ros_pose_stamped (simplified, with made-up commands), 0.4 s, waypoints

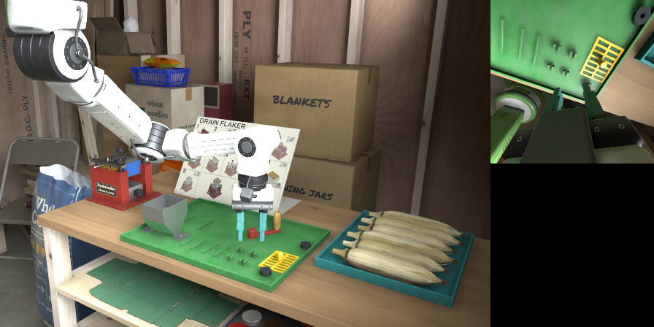R 598 -310 94, -1 1 -100, 54 -84 -1, 41. Base. Camera -237 -798 544, 82 50 -27, 52 -85 2
pose: {position: {x: 0.5976, y: -0.3103, z: 0.0936}, orientation: {x: -0.959, y: -0.283, z: 0.003, w: 0.005}}
gripper: {position: 0.0408}
base: {forward: 0.0000, left: 0.0000, turn_left: 0.000}

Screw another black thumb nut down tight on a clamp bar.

pose: {position: {x: 0.5866, y: -0.3594, z: 0.0589}, orientation: {x: -0.925, y: -0.379, z: 0.001, w: 0.002}}
